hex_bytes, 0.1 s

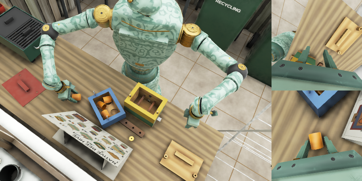R -296 1150 547, 43 90 2, 4 0 -100, 50. L 339 992 350, 1 100 0, -27 1 -96, 46. Base. Camera 1175, 6 88 47, 100 -7 0

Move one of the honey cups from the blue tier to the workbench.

7E98057F98018CA8018CA800800800800800800956800800800
